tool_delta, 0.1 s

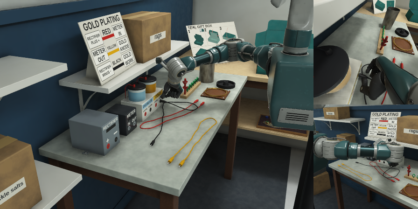R 30 568 1365, -47 88 4, 48 21 85, 8, tips 17 31 106, 18 64 108, 6 43 74, -10 40 64, -22 39 59. Base. Camera 614, 0 40 92, 100 1 0

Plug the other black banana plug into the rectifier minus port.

R492476491505498486501t500500500i500500500m500500500r500500501l500500500 B500500500
